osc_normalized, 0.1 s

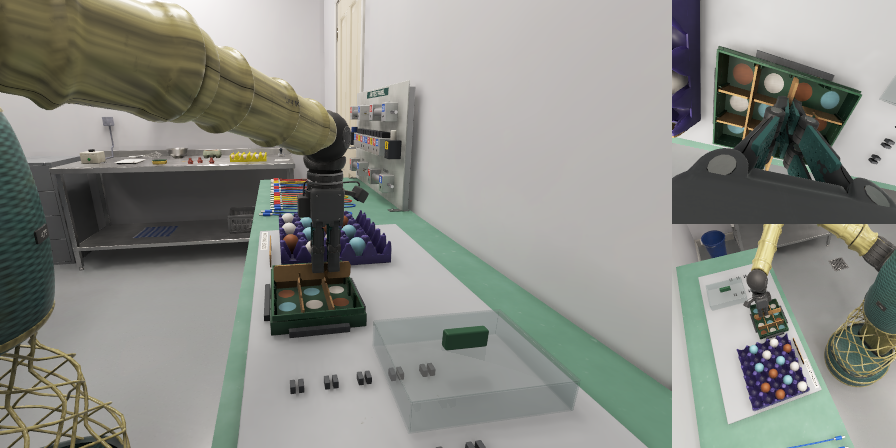R 725 -294 89, -1 0 -100, -20 -98 0, 2. Base. Camera 521 -870 355, 35 89 -30, 93 -36 0

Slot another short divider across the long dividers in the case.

[0.003, 0.001, -0.018, 0.000, 0.000, 0.000, 1.00, 0.000, 0.000, 0.000]
